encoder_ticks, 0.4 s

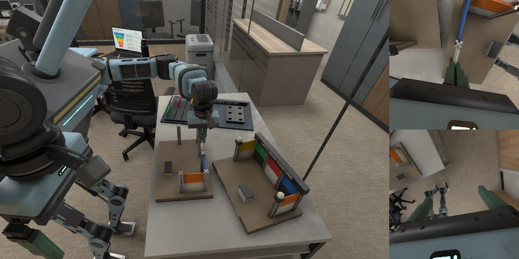R joints 160 67 -94 111 -60 116 -130, 378 -353 394, 0 1 -100, 0 -100 -1, 110. L joints 117 21 -85 83 90 -94 -19, 558 88 166, 0 -1 -100, -99 -17 1, 3. Torso joints 397. Base. Camera 577 -501 699, -6 77 -63, 100 9 1
3864,2807,984,3305,1365,3363,573,110,3385,2291,1075,2991,3071,979,1835,3,397,0,0,2048

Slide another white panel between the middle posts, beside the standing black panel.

3862,2807,983,3306,1364,3362,573,110,3334,2292,1040,2990,3033,1040,1832,0,398,0,0,2048
